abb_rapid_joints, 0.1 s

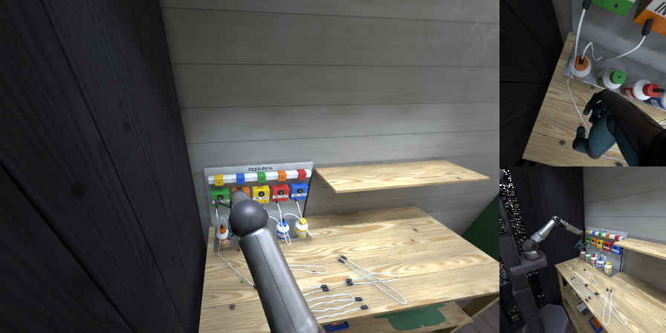R joints -20 59 -18 63 28 65 14, 603 170 211, -63 29 -72, 71 -14 -69, 13, tips 17 27 106, 17 67 108, 6 43 75, -10 40 67, -21 39 60. Torso joints 836. Base. Camera 34 143 930, 87 -12 -47, -13 -99 0
MoveAbsJ [-20.1,59.3,-18.2,62.9,27.5,64.9,14.1], vmax, fine, tool0;
g_MoveTo 12.8;
Set_thumb [17.0,27.3,106.1];
Set_index [17.2,66.9,108.0];
Set_middle [5.8,43.2,74.6];
Set_ring [-9.9,40.3,66.6];
Set_little [-21.4,38.8,59.7];
Set_torso [835.9];
Set_base [0.0,0.0,0.0];

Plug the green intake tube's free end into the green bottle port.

MoveAbsJ [-18.2,61.3,-15.4,60.7,24.9,67.9,3.2], vmax, fine, tool0;
g_MoveTo 13.1;
Set_thumb [17.5,26.9,106.9];
Set_index [17.0,66.7,107.9];
Set_middle [5.8,43.3,74.6];
Set_ring [-9.9,40.2,66.1];
Set_little [-21.3,39.1,59.2];
Set_base [0.1,-0.1,0.0];
